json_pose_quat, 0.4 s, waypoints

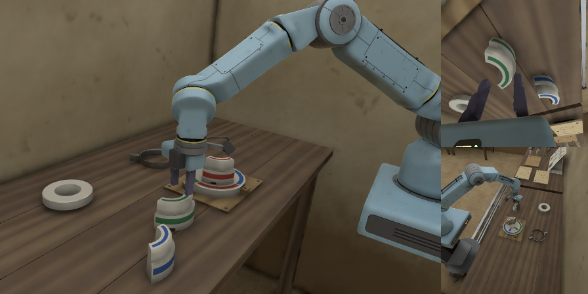R 519 430 863, -1 0 -100, -95 31 1, 42. Base. Camera 144 1014 1238, 43 -82 -37, -86 -50 10
{"arm": {"position": [0.519, 0.430, 0.863], "rotation": [0.002, 0.587, -0.809, -0.003], "gripper": 0.042}, "base": [0.000, 0.000, 0.000]}

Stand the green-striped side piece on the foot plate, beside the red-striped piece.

{"arm": {"position": [0.525, 0.431, 0.816], "rotation": [0.002, 0.584, -0.812, -0.003]}}
